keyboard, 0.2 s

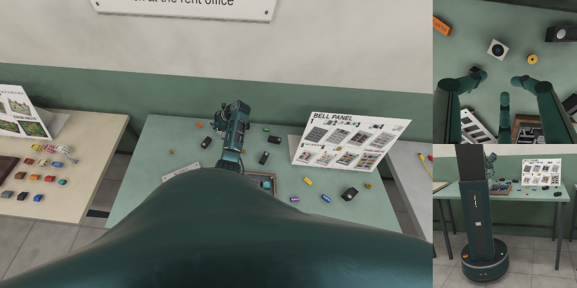R 36 728 454, 0 100 0, 86 0 -50, 42, tips 0 -45 153, 18 11 152, -18 11 152. Base. Head -7 62. Camera 1664, 0 88 47, 100 0 0

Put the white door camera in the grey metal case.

B 0 0 0.1
